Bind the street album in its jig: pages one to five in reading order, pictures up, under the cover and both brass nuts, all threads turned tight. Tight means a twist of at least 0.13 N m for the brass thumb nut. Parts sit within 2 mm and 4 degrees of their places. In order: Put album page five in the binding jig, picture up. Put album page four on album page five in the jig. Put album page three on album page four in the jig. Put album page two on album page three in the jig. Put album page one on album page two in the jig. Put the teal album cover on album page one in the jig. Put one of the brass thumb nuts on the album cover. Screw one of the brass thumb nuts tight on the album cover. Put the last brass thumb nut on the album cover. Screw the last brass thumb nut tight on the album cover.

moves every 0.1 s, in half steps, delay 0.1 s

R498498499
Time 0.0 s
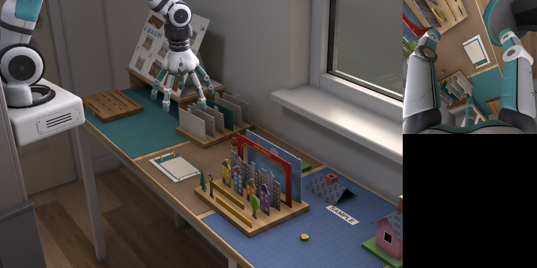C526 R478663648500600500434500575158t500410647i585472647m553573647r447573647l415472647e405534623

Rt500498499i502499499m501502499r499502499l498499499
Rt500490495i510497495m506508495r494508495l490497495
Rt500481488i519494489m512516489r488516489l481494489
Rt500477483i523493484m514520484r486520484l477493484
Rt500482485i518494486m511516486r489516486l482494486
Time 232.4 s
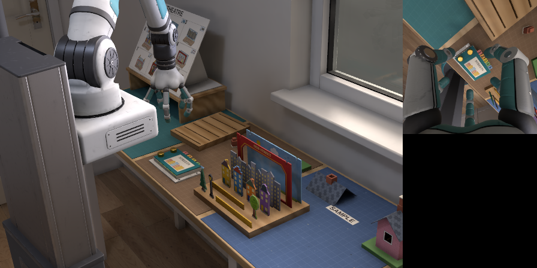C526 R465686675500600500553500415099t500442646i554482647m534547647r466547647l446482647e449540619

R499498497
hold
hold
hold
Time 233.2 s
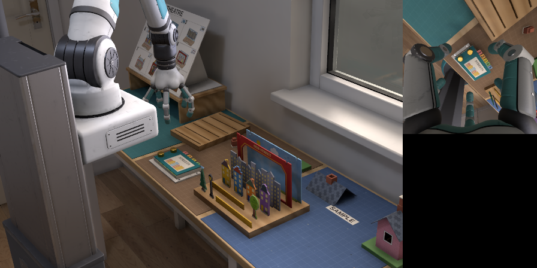C526 R465686676500600500553500415115t500435646i562480647m539553647r462553647l438480647e449540619

hold
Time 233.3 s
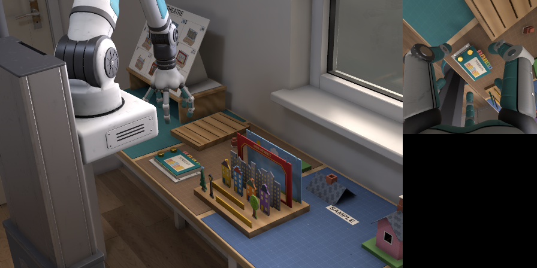C526 R465686676500600500553500415115t500435646i562480647m539553647r462553647l438480647e449540619

hold
hold
hold
hold
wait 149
done
